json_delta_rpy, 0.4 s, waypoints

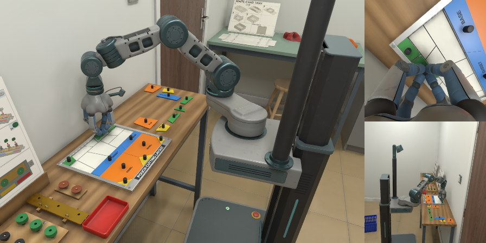R 590 152 37, 0 0 -100, -5 100 0, 6, tips 0 -13 156, 13 0 157, 0 12 157, -13 0 157. Base. Camera 66 929 634, 22 -82 -53, -96 -27 3

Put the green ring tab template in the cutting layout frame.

{"arm": {"position": {"x": 4.0, "y": -5.0, "z": -7.8}, "grip": 0.00, "thumb": {"thumb_x": 0.0, "thumb_y": 10.0, "thumb_z": -5.0}, "index": {"index_x": -15.0, "index_y": 0.0, "index_z": -9.0}, "middle": {"middle_x": 0.0, "middle_y": -17.0, "middle_z": -10.0}, "ring": {"ring_x": 16.0, "ring_y": 0.0, "ring_z": -9.0}}}
